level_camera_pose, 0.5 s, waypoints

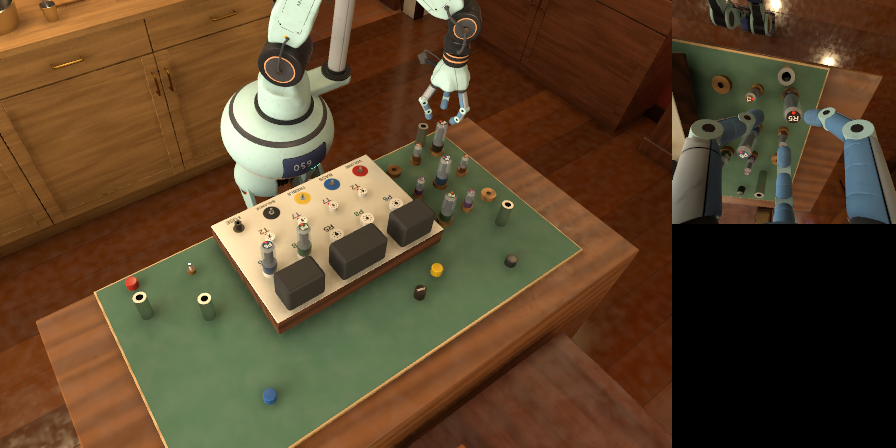R 293 845 1085, -1 100 0, 97 2 24, 53, tips 0 -34 147, 30 17 146, -29 17 146. Base. Camera 999, 2 77 64, 100 -3 0
R573711521499600500597502524053t500500500i500500500m500500500 B500500500

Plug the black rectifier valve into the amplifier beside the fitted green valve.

R575713523499600500597501524053t500499500i501501500m499501500
